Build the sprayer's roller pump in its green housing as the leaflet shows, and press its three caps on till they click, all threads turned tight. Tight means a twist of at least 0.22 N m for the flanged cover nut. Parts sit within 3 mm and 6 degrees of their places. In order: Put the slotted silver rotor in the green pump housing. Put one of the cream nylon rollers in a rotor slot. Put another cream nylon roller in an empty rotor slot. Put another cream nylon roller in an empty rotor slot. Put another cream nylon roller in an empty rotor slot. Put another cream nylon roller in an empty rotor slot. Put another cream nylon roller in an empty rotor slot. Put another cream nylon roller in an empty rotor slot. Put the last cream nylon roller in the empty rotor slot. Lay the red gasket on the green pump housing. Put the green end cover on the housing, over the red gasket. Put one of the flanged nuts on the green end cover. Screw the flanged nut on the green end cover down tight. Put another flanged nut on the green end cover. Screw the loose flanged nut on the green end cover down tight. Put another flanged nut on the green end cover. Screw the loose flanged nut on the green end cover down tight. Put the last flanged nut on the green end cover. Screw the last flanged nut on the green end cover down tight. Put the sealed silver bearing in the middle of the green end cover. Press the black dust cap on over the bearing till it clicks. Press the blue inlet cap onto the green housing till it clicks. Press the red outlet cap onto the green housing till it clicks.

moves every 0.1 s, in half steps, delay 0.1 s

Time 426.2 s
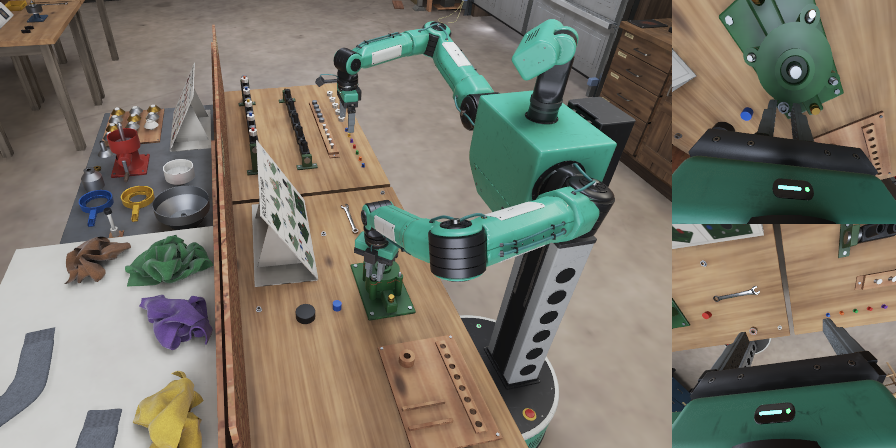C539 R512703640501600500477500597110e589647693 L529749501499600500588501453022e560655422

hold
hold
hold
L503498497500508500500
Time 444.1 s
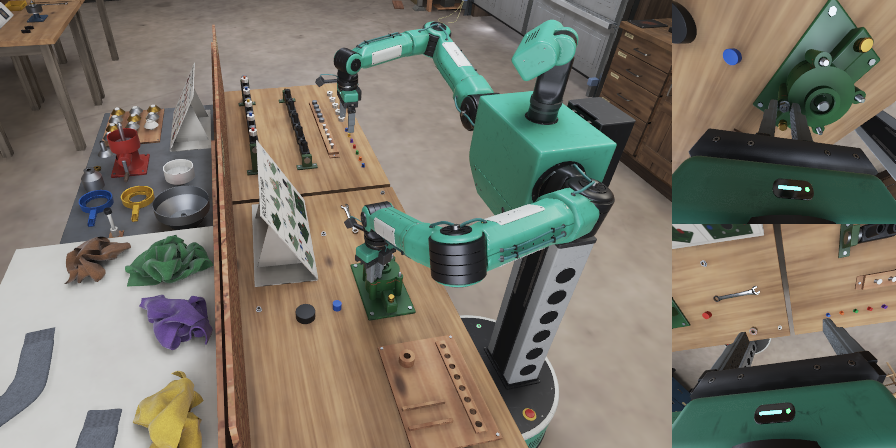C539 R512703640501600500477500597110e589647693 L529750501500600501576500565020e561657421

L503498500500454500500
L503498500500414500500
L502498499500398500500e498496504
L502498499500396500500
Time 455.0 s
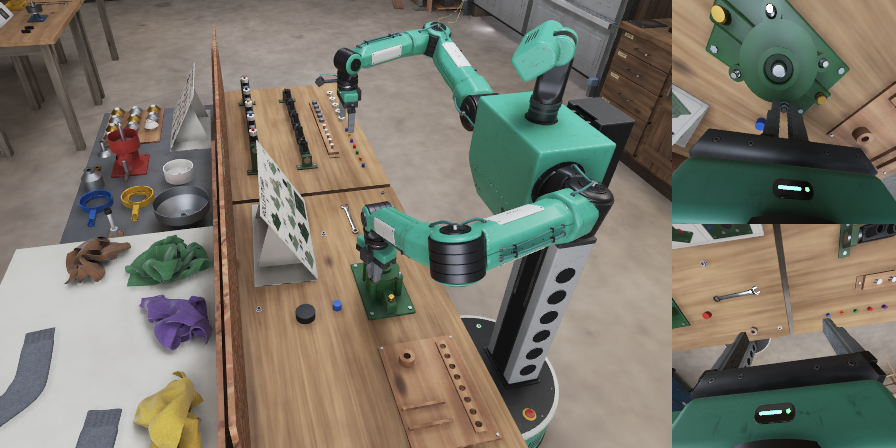C539 R512703640501600500477500597110e589647693 L529750501499600500547501412012e561657422

L503498497500606500500
L503498497500606500500e498498504
L503498497501606502500
L503498497501606502500
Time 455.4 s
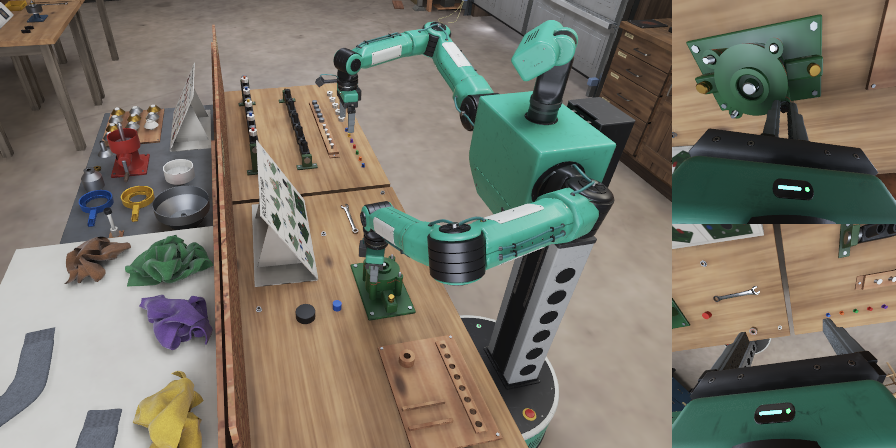C539 R512703640501600500477500597110e589647693 L529750501499600500458500409012e561657422

L503498497500606500500
L503498497500606500500e497498505
L503498497500606500500
L503498497500606500500
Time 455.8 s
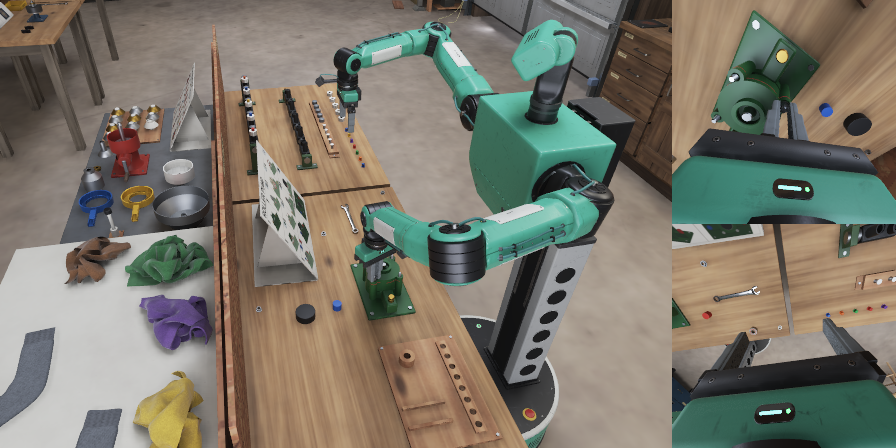C539 R512703640501600500477500597110e589647693 L529750501500600500409500459012e560657422

L503498497501606502500
L503498497501606502500e498500504
L503498497500606500500
L503498497500606500500
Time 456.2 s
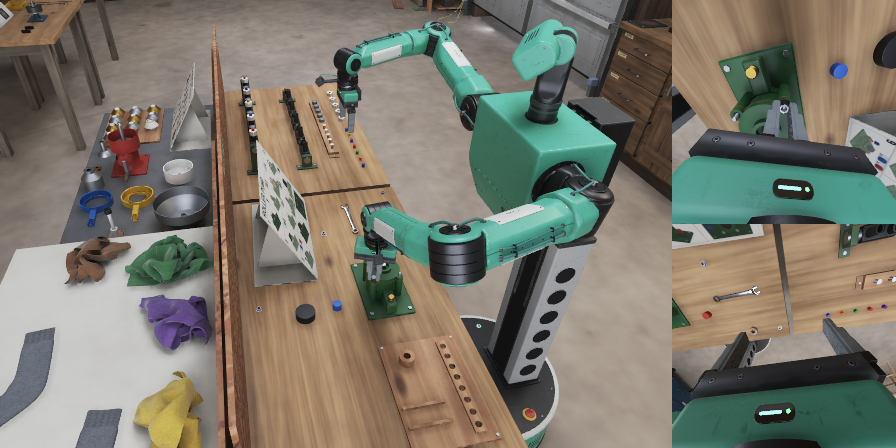C539 R512703640501600500477500597110e589647693 L529750501499600501408499539012e561657421

L503498497500606500500e498498504
L503498497500606500500
L503498497500606500500
L503498497501606502500
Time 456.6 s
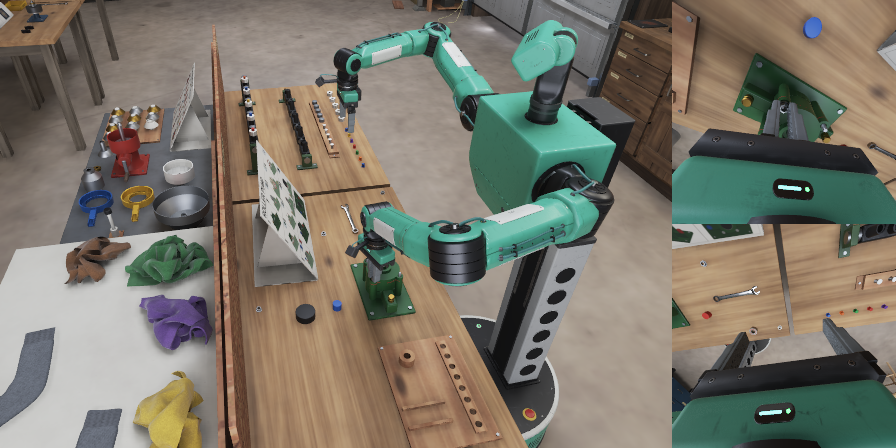C539 R512703640501600500477500597110e589647693 L529750501500600500465500594012e561657421

L503498497500606503500e498496504
L503498497498606501500
L503498497500600500500
L503498497500564500500
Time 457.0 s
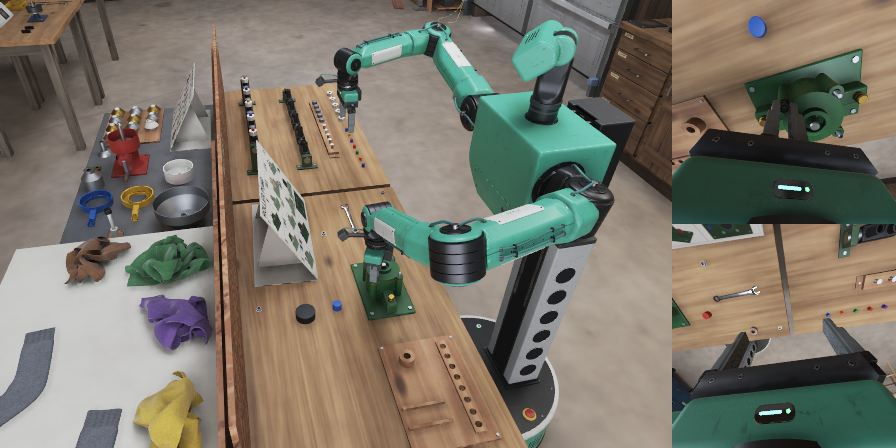C539 R512703640501600500477500597110e589647693 L529750501500600501541499591013e561657421

hold
hold
hold
L502498499498502501511
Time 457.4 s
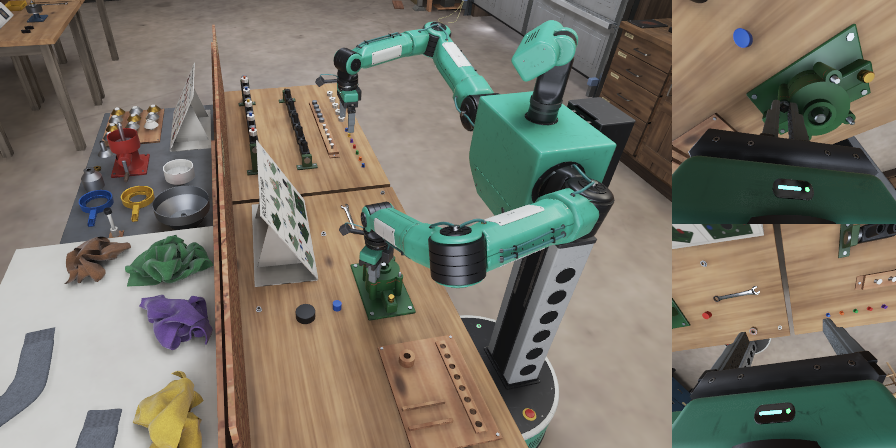C539 R512703640501600500477500597110e589647693 L529750501500600501550500587013e561657421

hold
L503500500500502500500
hold
hold
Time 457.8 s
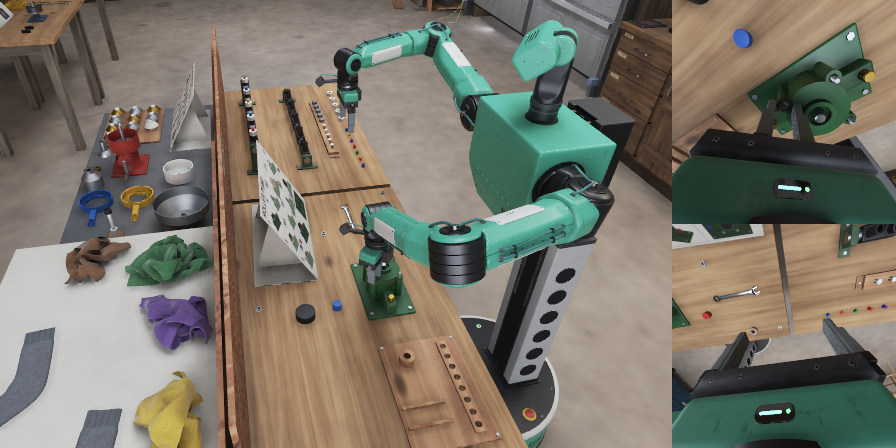C539 R512703640501600500477500597110e589647693 L529750501499600500551500586024e560657422

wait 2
R504500499
R504504502498504501500
R504510502497506500500
R505514503497506500500
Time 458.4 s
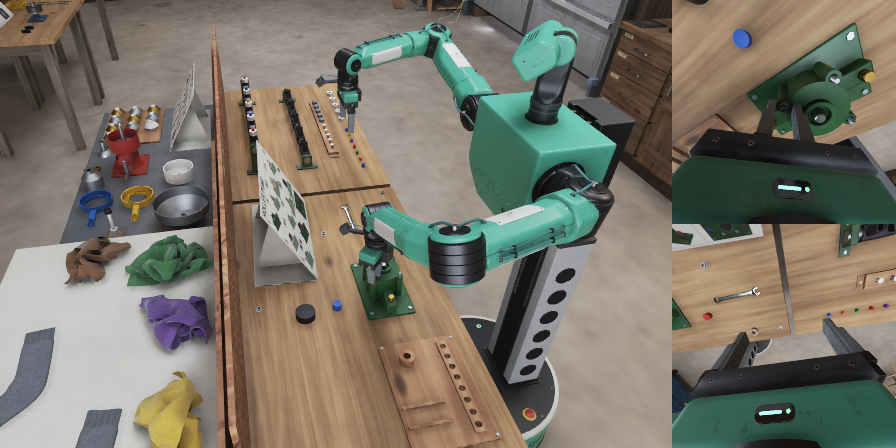C539 R512705640501600498480502598110e589649693 L529750501499600500551500586024e560657422

R505518503496508501500
R506522501493510501500 L503498497
R506528498492512499500
R503534495492512499500e498534504
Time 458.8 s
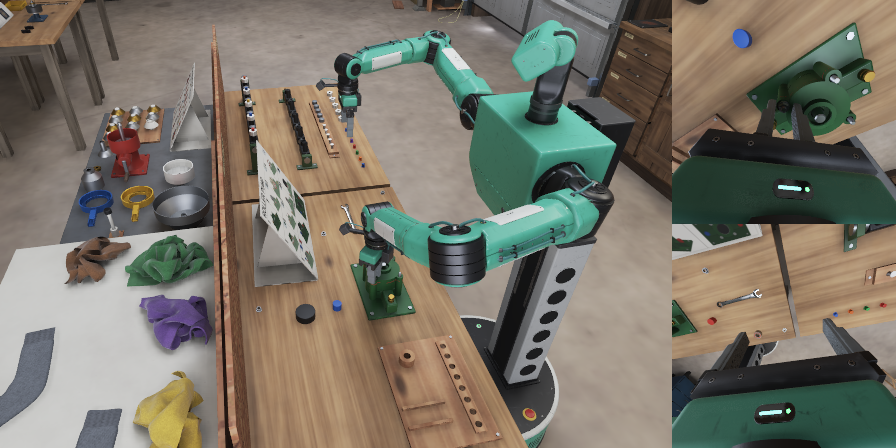C539 R512711641501600493488507599110e590656695 L529750501499600500551500586024e561657421

R503538487492512499500e497546505
R502540480492512499500e490558503
R498542473492512499500e484566500
R496544464490510498500e480572498 L502498499
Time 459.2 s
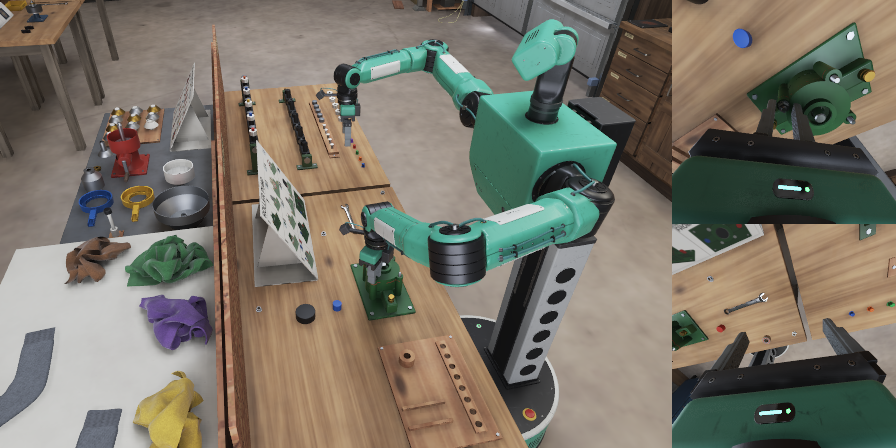C539 R511719637501599487496513599110e589666695 L529750501499600500551500586024e560657422

R495544453490508498500e472572494
R491544442492508499500e467568488
R487540431492506499500e456566482
R486536423492504499500e448556475
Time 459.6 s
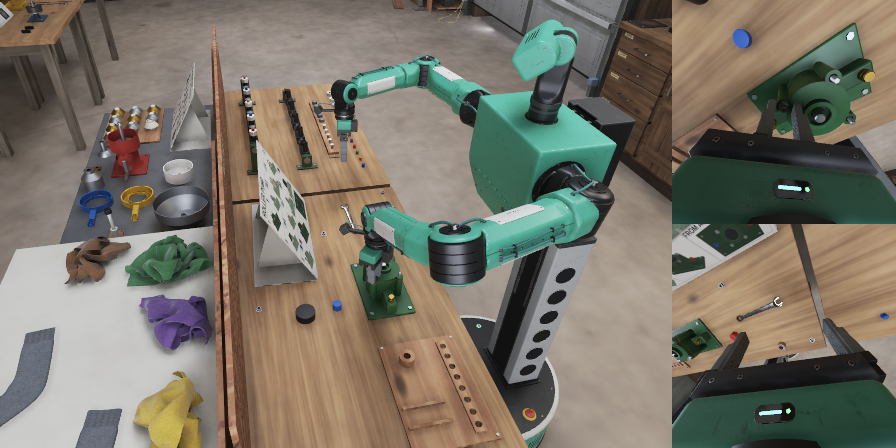C539 R509730625501598480503520598110e582680693 L529750501499600500551500586024e560657422

R487530418493502498500e446552472
R489526411494500499500e437542464
R488520406497498503500e434534461
R488514404500496503500e430526456
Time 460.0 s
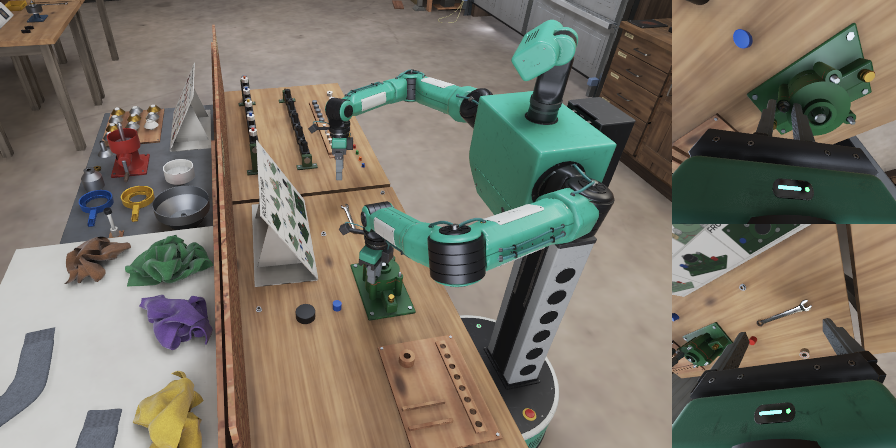C539 R506736605502597476503524597110e569689686 L529750501499600500551500586024e560657422

R491508404500494503500e426514452
R492502405501494504500e428504451
R495498409505494506500e428496448
R495496416506492508500e430488444
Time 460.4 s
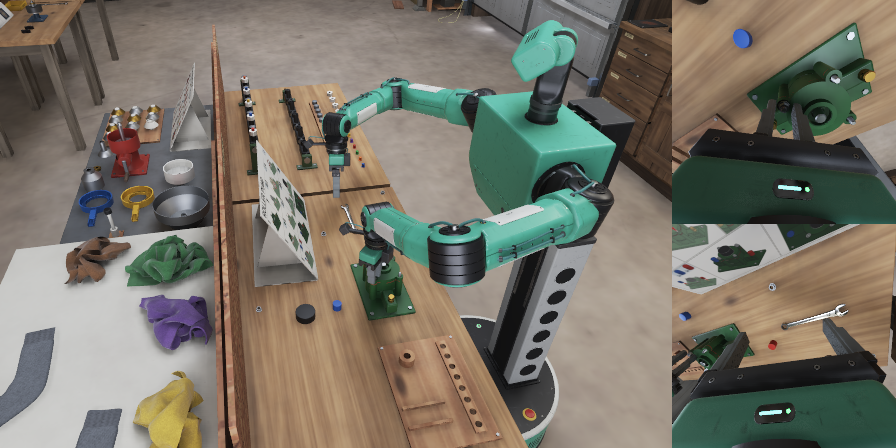C539 R503738584500598478498522598110e553690675 L529750501499600500551500586024e560657422

R496494423508492509500e437478448
R498490429509494511500e440474446
R499488439509494511500e445468446
R499490446510494512500e451462450
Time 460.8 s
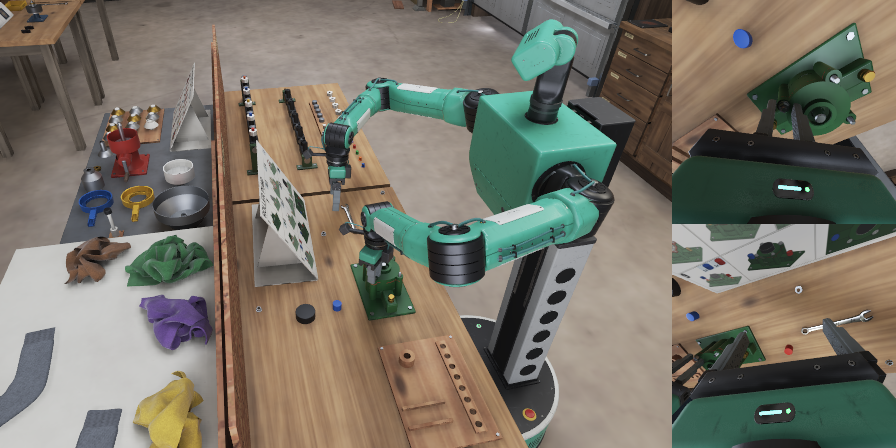C539 R502736569494599485491515599110e540684663 L529750501499600500551500586024e560657422

R499488454510496512500e457462455
R497488461509496511500e463462455
R497488468510496510500e467462457
R498490476509496511500e475460466
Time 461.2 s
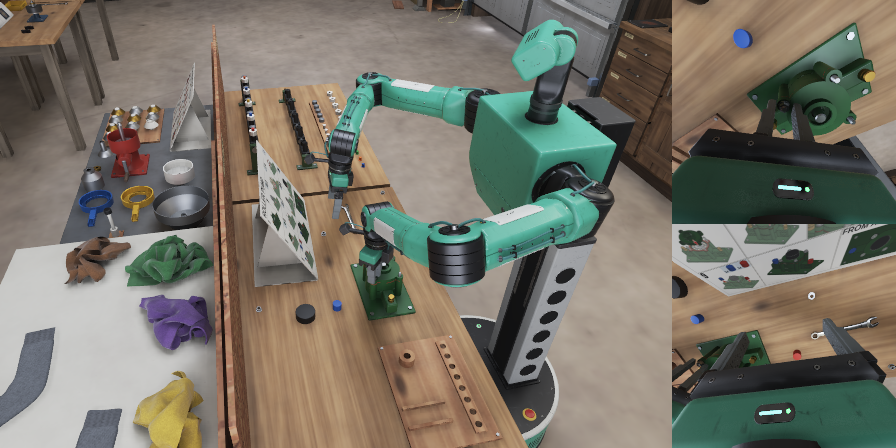C539 R501734560486599493487506599110e532675654 L529750501499600500551500586024e560657422

R498490481508498509500e479464468
R497490484506498508500e483476473
R498492488505498506500e488482479
R499494493504500505500e490486482
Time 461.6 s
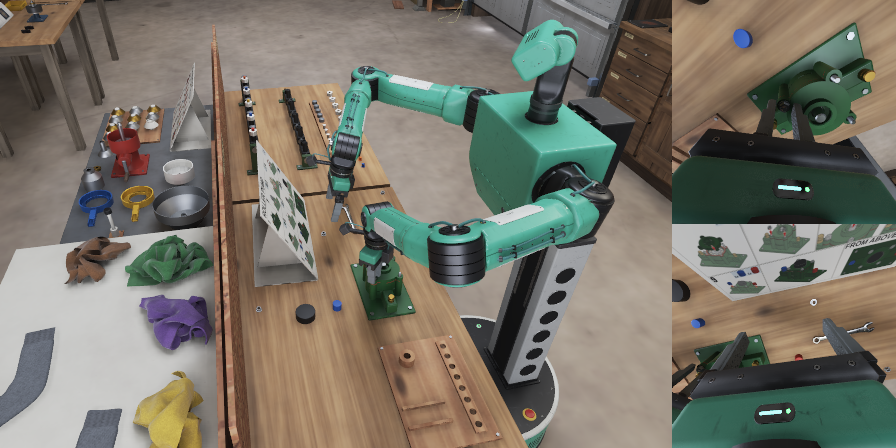C539 R500733557480598497485500599110e528669649 L529750501499600500551500586024e560657422

R499496496503500503500e494490489
hold
hold
hold
R497512456499500506460 L502478499
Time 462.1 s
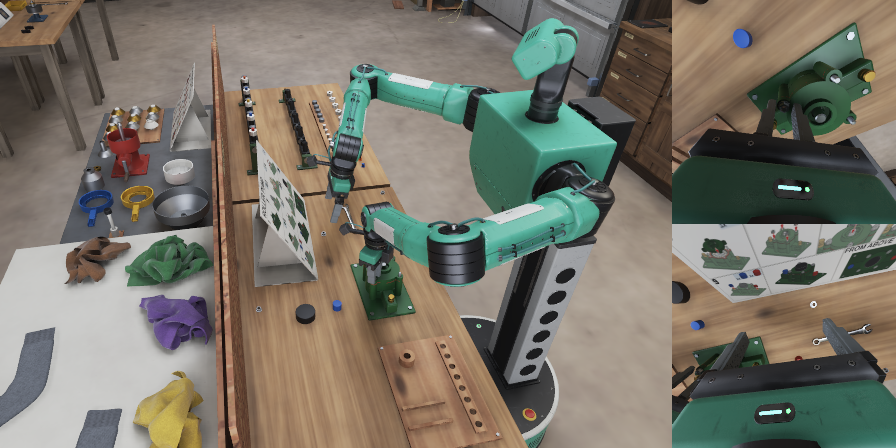C539 R499733556479598498485498599110e528667648 L529750501499600500551500586024e560657422

R491526414499502508460 L505458493500498500500
R487532396499502508460e457518401 L517460468500488500500
R487534396499502508460e463518396 L534470441500480500500
R488532398499504508467e470524398 L546480423500474500500e559484433
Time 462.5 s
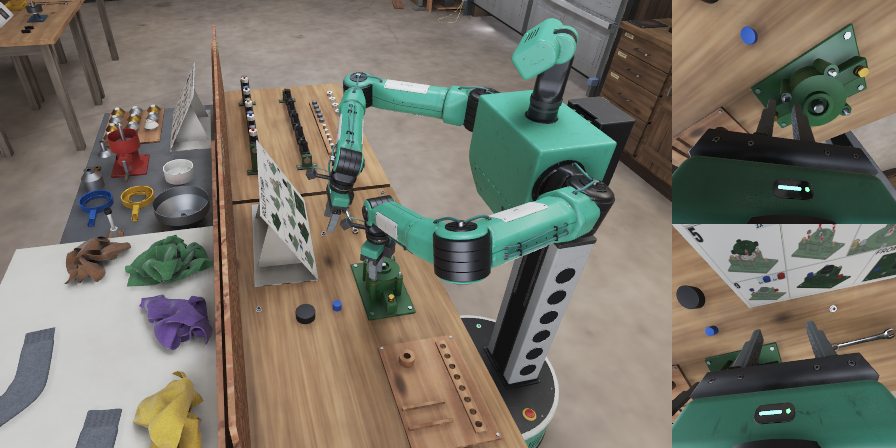C539 R496740536473596498487498599037e519671628 L533743494499600500543500590024e567653415

R490530400498504510500e477526400 L549486418500472500500e566486430
R488532401498502510500e484526399 L548490416500472500500e574494429
R484534402499502508500e490528400 L548492416500472500500e579500432
R472534406496502508500e495528403 L548490416499472498500e584502436
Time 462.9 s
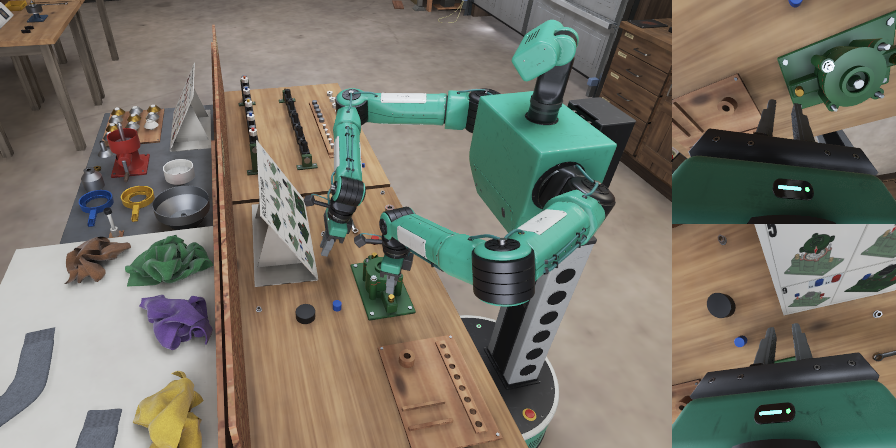C539 R494747516468595499489498599024e515676605 L542740478499600501525500597024e583650399

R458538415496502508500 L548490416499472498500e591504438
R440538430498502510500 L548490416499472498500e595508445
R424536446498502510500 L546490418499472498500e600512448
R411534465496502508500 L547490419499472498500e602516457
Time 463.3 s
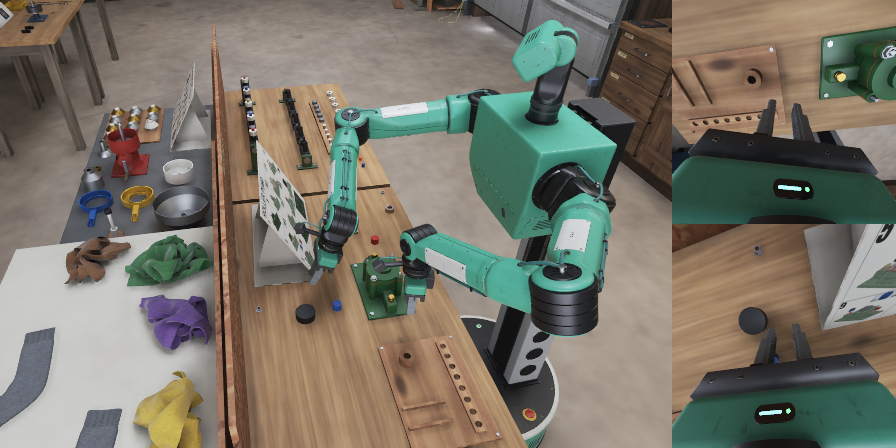C539 R483755498462593498491498600024e516682587 L552739459499600501504500600024e606652386

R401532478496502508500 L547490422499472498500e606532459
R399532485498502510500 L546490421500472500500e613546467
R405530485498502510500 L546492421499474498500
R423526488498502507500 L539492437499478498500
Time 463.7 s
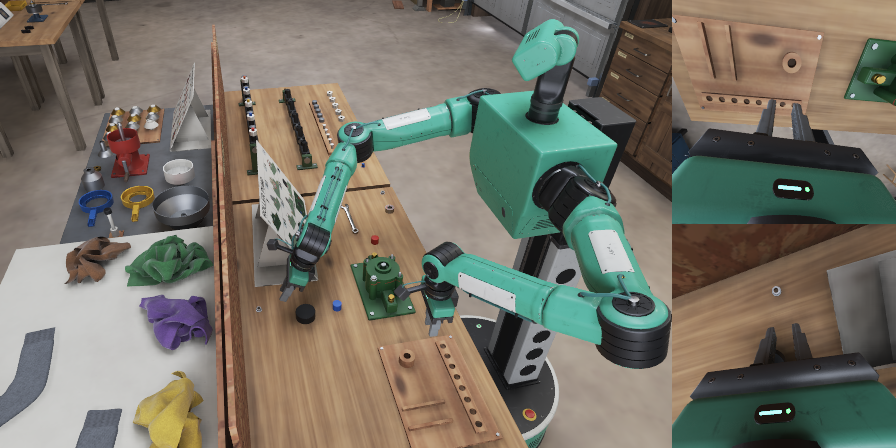C539 R461763492457590498493499600024e520689575 L562737440500600501482499598024e632660378

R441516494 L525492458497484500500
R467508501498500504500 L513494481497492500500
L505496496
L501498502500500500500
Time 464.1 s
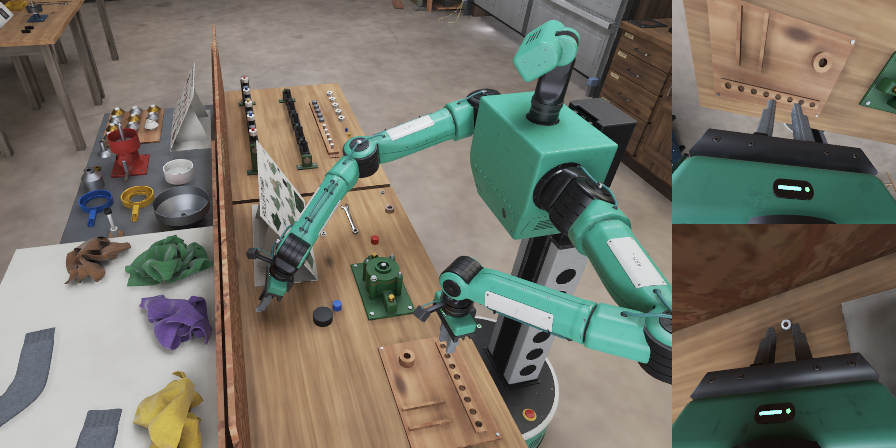C539 R451767490455589497494500600024e522691569 L567736432500600500473500596024e641663377

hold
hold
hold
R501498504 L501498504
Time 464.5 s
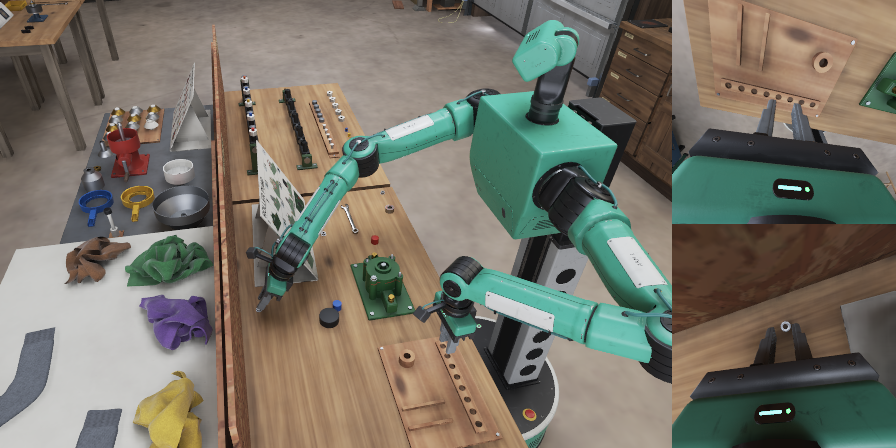C539 R451767490454589497494500600024e522691569 L567736432500600501473499596024e641663377

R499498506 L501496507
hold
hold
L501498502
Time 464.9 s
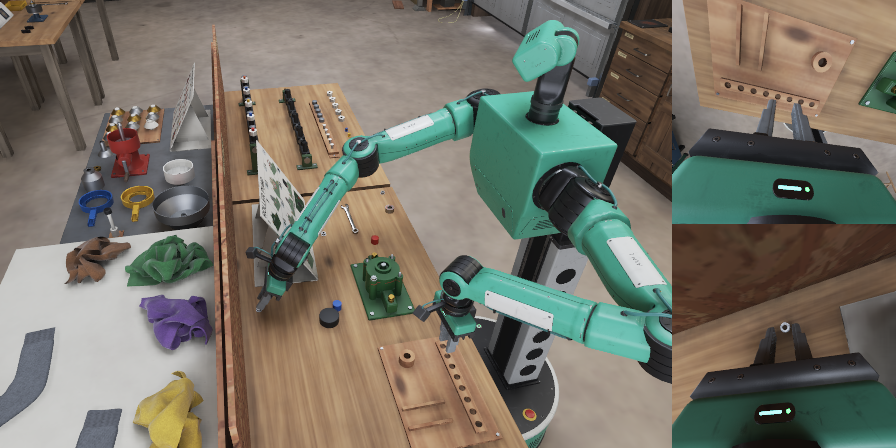C539 R450767490454589497494500600024e522691569 L567736432500600501473499596024e640663377

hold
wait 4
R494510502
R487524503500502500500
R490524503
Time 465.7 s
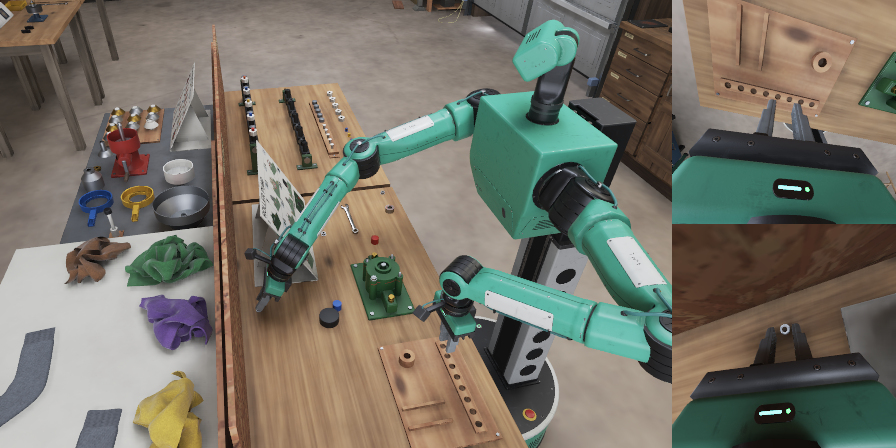C539 R449770490455589497494500600024e523694566 L567736432500600501473499596024e640663377

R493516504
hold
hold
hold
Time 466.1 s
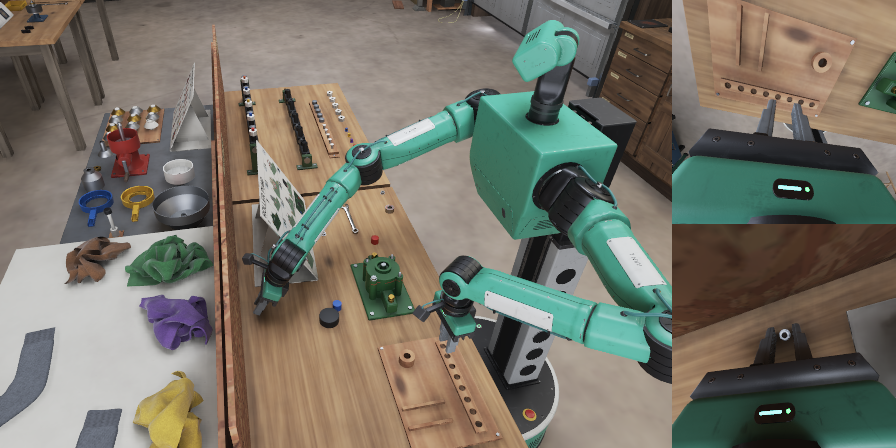C539 R447772490454589498494500600024e524695565 L567736432500600501473499596024e640663377

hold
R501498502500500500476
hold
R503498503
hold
